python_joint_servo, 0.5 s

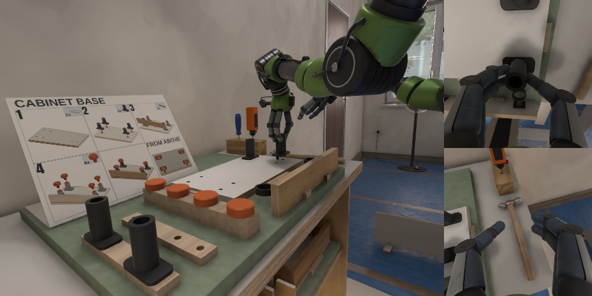R joints 29 -5 121 47 -86 66, 541 -357 1006, 68 -20 -71, -22 -97 6, 43, tips 0 -31 145, 12 30 146, -12 30 146. L joints -34 30 76 31 -87 121, 542 -145 949, 1 7 -100, -10 -99 -7, 24, tips 0 20 143, 12 -21 146, -12 -21 146. Torso joints 688. Base. Camera 168 610 1077, 63 -75 -18, -77 -64 -6
right.servo_j([0.501, -0.080, 2.106, 0.823, -1.509, 1.148])
right.gripper.move(0.043)
right.move_thumb(0.000, -0.031, 0.145)
right.move_index(0.012, 0.030, 0.146)
right.move_middle(-0.012, 0.030, 0.146)
left.servo_j([-0.590, 0.520, 1.321, 0.541, -1.519, 2.118])
left.gripper.move(0.024)
left.move_thumb(0.000, 0.020, 0.143)
left.move_index(0.012, -0.021, 0.146)
left.move_middle(-0.012, -0.021, 0.146)
torso.move(0.688)
base.move(0.000, 0.000, 0.000)

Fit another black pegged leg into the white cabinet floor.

right.gripper.move(0.044)
left.servo_j([-0.587, 0.520, 1.243, 0.542, -1.453, 2.072])
left.gripper.move(0.009)
left.move_thumb(0.000, -0.006, 0.132)
left.move_index(0.012, 0.002, 0.137)
left.move_middle(-0.012, 0.002, 0.138)
